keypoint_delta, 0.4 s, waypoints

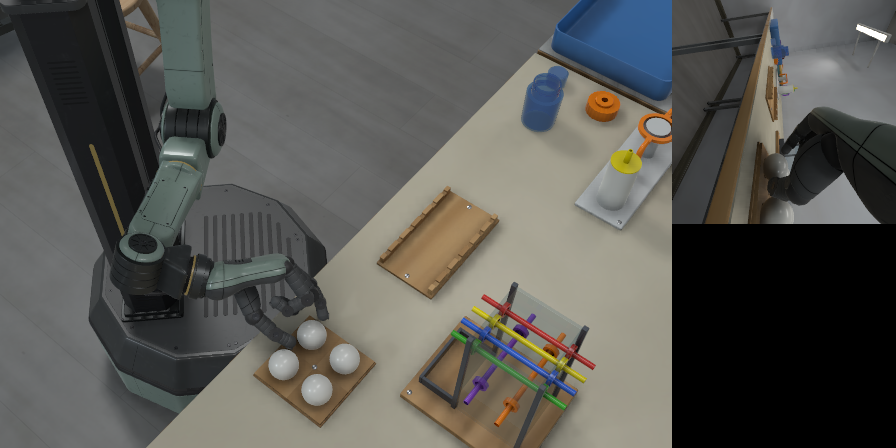R -57 1100 630, 60 63 -48, 77 -31 55, 27, tips 19 24 149, 20 88 150, 8 53 90, -13 48 80. Base. Camera 1903, -1 80 60, 100 1 0

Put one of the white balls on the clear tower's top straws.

R502504499503498502496501497t500503500i500498500m500500500r500500500 B500500500
